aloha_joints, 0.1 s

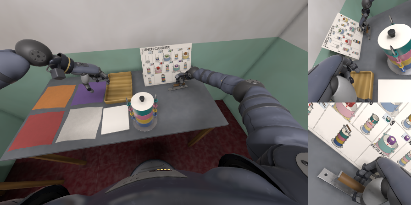R joints 70 37 -93 54 72 -32 21, 710 -310 48, 0 0 -100, 99 11 0, 19, tips 15 29 124, 24 63 126, 6 62 126, -10 41 66, -22 39 59. L joints 93 62 -86 109 100 -59 -11, 510 195 300, 0 0 -100, -54 84 0, 44, tips 15 -6 125, 15 -87 125, 6 -44 74, -10 -40 66, -21 -39 60. Torso joints 736. Base. Head -9 54. Camera 122 -11 658, 58 -9 -81, -15 -99 0
[1.616, 1.078, -1.506, 1.907, 1.745, -1.024, -0.191, 0.46, 0.015, -0.006, 0.125, 0.015, -0.087, 0.125, 0.006, -0.044, 0.074, -0.010, -0.040, 0.066, -0.021, -0.039, 0.060, 1.214, 0.645, -1.619, 0.940, 1.260, -0.567, 0.366, 0.20, 0.015, 0.029, 0.124, 0.024, 0.063, 0.126, 0.006, 0.062, 0.126, -0.010, 0.041, 0.066, -0.022, 0.039, 0.059, 0.736, 0.000, 0.000, 0.000, -0.150, 0.950]

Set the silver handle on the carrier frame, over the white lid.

[1.616, 1.078, -1.506, 1.907, 1.745, -1.024, -0.190, 0.46, 0.015, -0.006, 0.125, 0.015, -0.087, 0.125, 0.006, -0.044, 0.074, -0.010, -0.040, 0.065, -0.021, -0.039, 0.060, 1.214, 0.646, -1.619, 0.940, 1.260, -0.567, 0.367, 0.02, 0.015, 0.030, 0.124, 0.024, 0.058, 0.126, 0.006, 0.061, 0.125, -0.010, 0.041, 0.066, -0.021, 0.039, 0.059, 0.736, 0.000, 0.000, 0.000, -0.150, 0.947]
